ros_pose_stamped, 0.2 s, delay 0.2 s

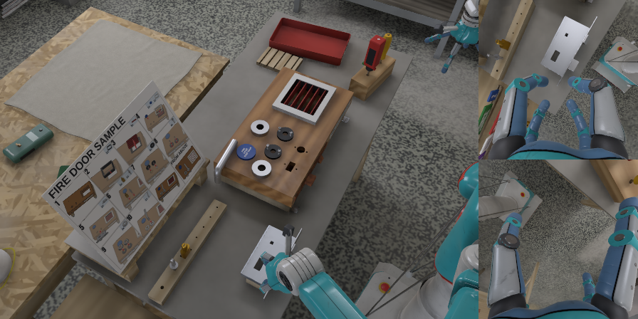R 349 -406 283, -1 1 -100, -5 -100 -1, 126, tips 0 -73 123, 96 0 108, 0 73 123, -96 0 109. L 397 453 209, 34 -20 -92, -18 -97 15, 44, tips 0 29 123, 29 0 123, 0 -29 123, -28 0 124. Base. Camera 195 841 1229, 37 -47 -80, -79 -61 -1
right_pose: {position: {x: 0.3492, y: -0.4062, z: 0.2830}, orientation: {x: -1.000, y: 0.027, z: 0.006, w: 0.005}}
right_gripper: {position: 0.1261}
right_thumb: {thumb_x: 0.0000, thumb_y: -0.0732, thumb_z: 0.1231}
right_index: {index_x: 0.0963, index_y: 0.0000, index_z: 0.1083}
right_middle: {middle_x: 0.0000, middle_y: 0.0728, middle_z: 0.1231}
right_ring: {ring_x: -0.0956, ring_y: 0.0000, ring_z: 0.1087}
left_pose: {position: {x: 0.3966, y: 0.4531, z: 0.2088}, orientation: {x: 0.976, y: -0.074, z: 0.182, w: 0.090}}
left_gripper: {position: 0.0444}
left_thumb: {thumb_x: 0.0000, thumb_y: 0.0288, thumb_z: 0.1230}
left_index: {index_x: 0.0288, index_y: 0.0000, index_z: 0.1233}
left_middle: {middle_x: 0.0000, middle_y: -0.0290, middle_z: 0.1232}
left_ring: {ring_x: -0.0283, ring_y: 0.0000, ring_z: 0.1237}
base: {forward: 0.0000, left: 0.0000, turn_left: 0.000}

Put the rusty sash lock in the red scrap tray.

right_thumb: {thumb_x: 0.0000, thumb_y: -0.0732, thumb_z: 0.1232}
right_index: {index_x: 0.0964, index_y: 0.0000, index_z: 0.1082}
right_middle: {middle_x: 0.0000, middle_y: 0.0728, middle_z: 0.1228}
right_ring: {ring_x: -0.0959, ring_y: 0.0000, ring_z: 0.1085}
left_pose: {position: {x: 0.4017, y: 0.3905, z: 0.2062}, orientation: {x: 0.932, y: -0.142, z: 0.292, w: 0.160}}
left_thumb: {thumb_x: 0.0000, thumb_y: 0.0280, thumb_z: 0.1235}
left_index: {index_x: 0.0289, index_y: 0.0000, index_z: 0.1232}
left_middle: {middle_x: 0.0000, middle_y: -0.0288, middle_z: 0.1238}
left_ring: {ring_x: -0.0284, ring_y: 0.0000, ring_z: 0.1236}
